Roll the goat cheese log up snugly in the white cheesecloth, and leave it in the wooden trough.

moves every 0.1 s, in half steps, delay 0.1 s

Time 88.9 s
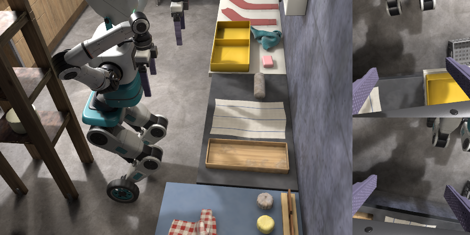C544 R453708517500600500512500599128e384666500 L485702593500600501511499599128e454660656

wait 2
R501500497502504499500
R501502493503508496500
R500502487502512495500
R498504483503516494500
R500504479507522492500
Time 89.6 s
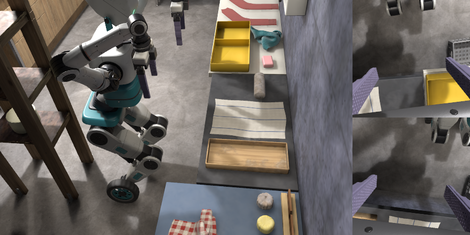C544 R453709515503600502519498598128e383667499 L485702593500600501511499599128e454660656

R502506474509526491500
R503510471511530490500e482532474
R502512470512534489500e480540470
R504516469515536490500e478544471
R507518469517538489500e481546472
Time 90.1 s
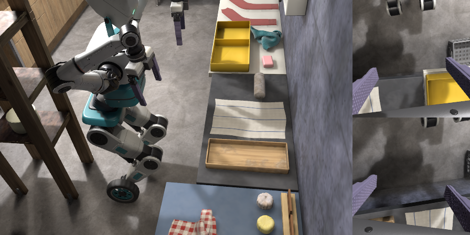C544 R453711508514599510544485588128e377675493 L485702593500600501511499599128e454659656

R511522469519542490500e481552469
R514526470522544491500e485558467
R520530474523544492500e491562466
R526532480526544493500e498566467
R533532485529544494500e506568468
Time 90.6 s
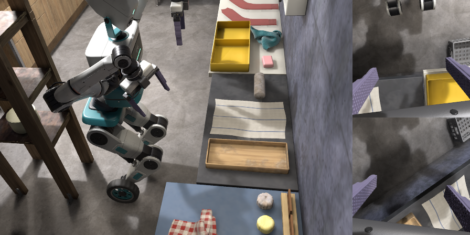C544 R458718500529593521572464559128e373690484 L485702593500600500511499599128e454659656

R539534493532544497500e515570467
R547534503536544499500e524570469
R552532513539544505500e534572471
R557530522539542509500e551564473
R561524531539542514500e558558476
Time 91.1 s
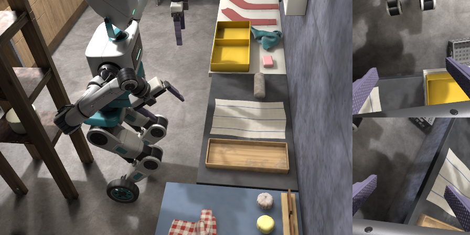C544 R470727501541584537588453510128e378709476 L485702593500600501511499599128e454660656

R562520540539540518500e562548481
R562516549536538522500e570540488
R560512554535536527500e575532492
R556508559534536530500e575518497 Le501498502
R551504563531536533500e572506500 Le501502502
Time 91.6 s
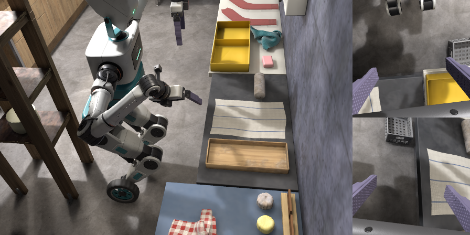C544 R487732513540577550590477464128e397722471 L485702593500600501511499599128e454659656

R545500564526538536500e573498507
R537502562521538541500e568488509 Le501498502
R527502560521540543500e558480512
R520500555517542545500e555476514
R514502547513542545500e549472515
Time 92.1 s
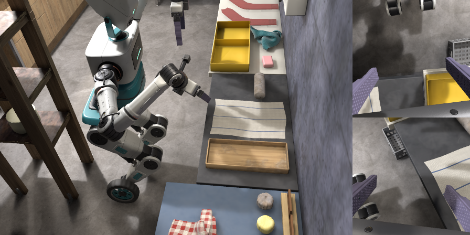C544 R497732530529579554572520433128e416721473 L485702593500600501511499599128e454659656

R508502541509544547500e542466516
R503502535506548546500e536462517
R501502529502550546500e529462516
R498502522499550546500e528458519
R498500517498552544500e521458518
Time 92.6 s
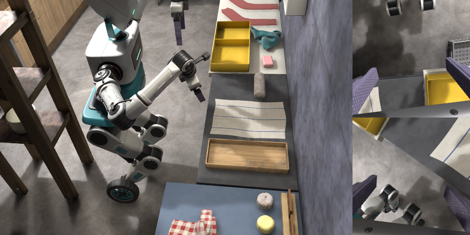C544 R498733540515586549522546414128e427711478 L485702593500600501511499599128e454660656

R495498512496554540500e516458518
R495496507493554538500e515458519
R496496502491554534500e513458520
R496496497489554531500e506456520
R497494495488554529500e504456520
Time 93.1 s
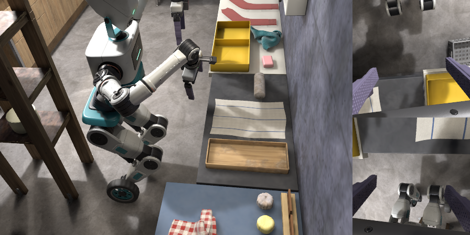C544 R497732542505592539461537416128e432700483 L485702593500600501511499599128e454660656

R496490493489552526500e502458521
R497490490489552522500e499462519
R496490488487550518500e496464518
R495488487488546515500e496466518
R497488486490544515500e493468517
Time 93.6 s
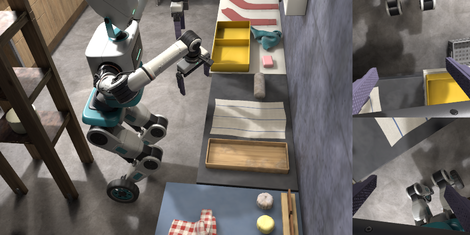C544 R496730540501596527419516443128e432688488 L485702593500600501511499599128e454660656

R497488486490542512500e495470516
R497488486491538509500e494474514
R497488486491534509500e493478513
R498490488492530506500e495480512
R497492490494524505500e494484510
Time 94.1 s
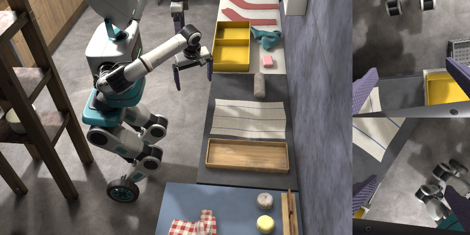C544 R495726536499598518403503476128e431681493 L485702593500600501511499599128e454660656

R496492493496520505500e494486510
R499494494496516502500
R500496496496510502500
R500498496498506501500
hold
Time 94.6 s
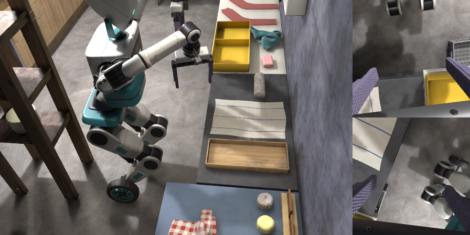C544 R495725534498599515400500491128e430678495 L485702593500600501511499599128e454660656

hold
hold
B501500497
B502500488
R500500500 B505500474
R499500498 B508500459
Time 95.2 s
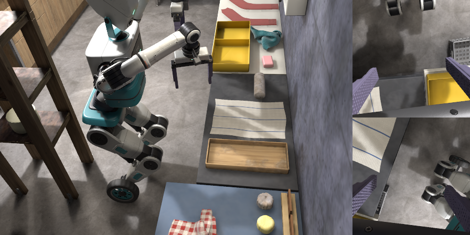C544 R494725532499599515400500493128e428678494 L485702591500600500513499599128e455660655

R499500498 L501500497 B510499447
R499500498 B512499438
B513499432
R499500498 B514499428
L499500498 B514499428
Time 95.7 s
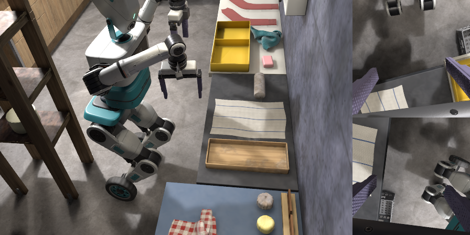C544 R482725512502599515401500513128e409678488 L485702572500600501533499594128e469660640

L499500499 B513499430
B512500437
B510500446
R502500501 B508500457
B505499470
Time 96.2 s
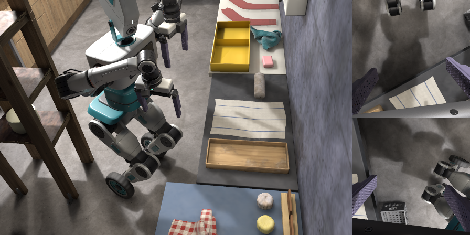C544 R461725492506599514407500538128e385678487 L479702549500600501555499583128e480660619

R502500501 L501500503 B503500485
R503500502 B505500500
B516500512
B530500523
B544501532
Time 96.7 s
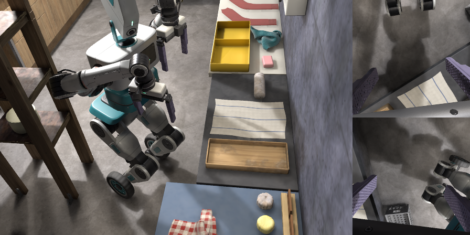C544 R459724488507599513409501541128e383678485 L479701544501600500559499581128e484660614

L506502499 B553502538
R503500502 B557502541
R502500501 B556502541
B551502537
B541502530
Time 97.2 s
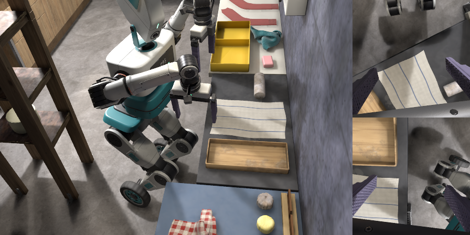C544 R499725481504599514404500528128e424678468 L512702539500600500547499588128e506660609

B528501521
B512500510
R494498500
L494498500
hold
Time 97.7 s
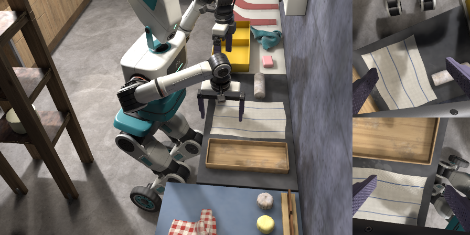C544 R518725480503599515402500522128e444678462 L526702539500600501541500591128e516660609

hold
hold
hold
R500500500500500500460 L507506504499506499460
R500500500500500500460 L516514507497514497460
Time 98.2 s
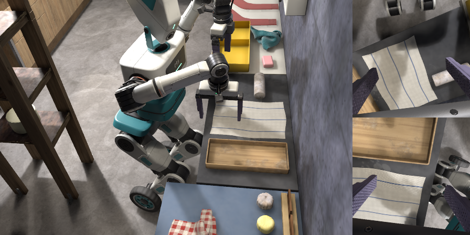C544 R517725480504599515402500522128e443678462 L526702539500600500541499591128e516660609

R500500500500500500460 L527524513496522499460
R500500500 L534532517494528497500
R500500500500500500460 L540536520492532497500
R500500500500500500460 L543538520492534497500
R500500500500500500460 L544538521493534496500e534516545
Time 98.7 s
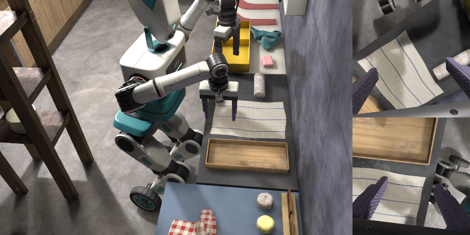C544 R518725480504599515402500522088e443678462 L533709542502600495560502580128e524662618

R500500500500500500460 L543540520493534496460e531518542
R500500500500500500478 L543538520493534496468
L543538520493534496500
L541538521493534496500
L541538521493534496500
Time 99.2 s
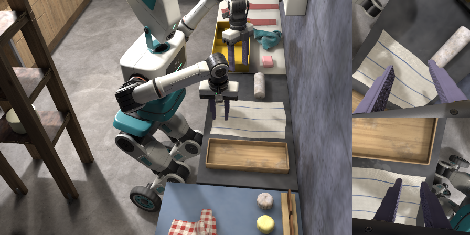C544 R518725480504599515402500522034e443678462 L545719548503599487583505556064e534668629

L541538521493534496500
L543540520493534496500e524532538
L541540521493534496500e523532537
L541538521493534496500e524536535
L541538521491536494500e523538534
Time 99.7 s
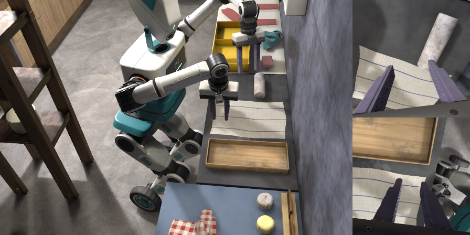C544 R518725480504599515402500522034e443678462 L557730554501598480596505526064e542677640

L541538521493534496500
L540538520493534496500
L540536520493534496500
L533532518493528496500
L526524514494522497500
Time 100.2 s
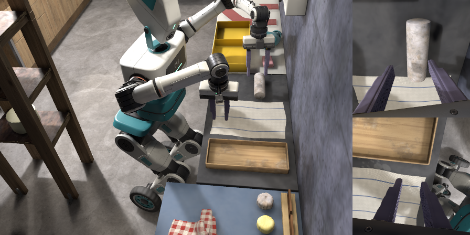C544 R518725480504599515402500522034e443678462 L568741559496596473600502493064e547689648

L513514507
hold
L500500500501500499500
hold
L501502499
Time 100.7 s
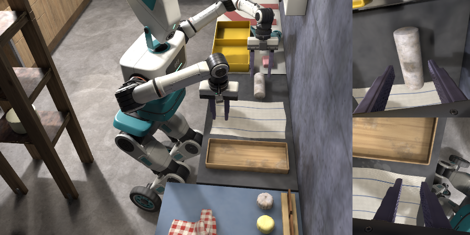C544 R518725480504599515402500522034e443678462 L571744561495596471598500483064e549692650

L500514494
L497528492500500500497
L496540487e504508496
L496548484e506510494
L496544484e507512493
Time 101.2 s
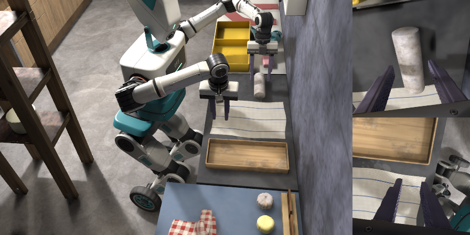C544 R518725480504599515402500522034e443678462 L571749559495596471598500483064e550693649

L499534490500502500497e506512494
L500518494
L499506499
hold
L500500500500500500497
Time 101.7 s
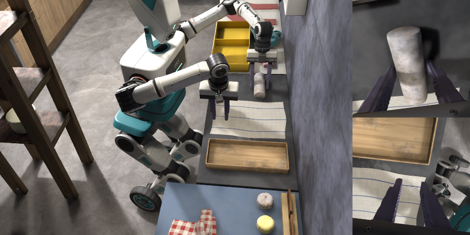C544 R518725480504599515402500522034e443678462 L570757557495596472598500481058e551696648

hold
L500500500500500500497
hold
L500500500499500501497
hold
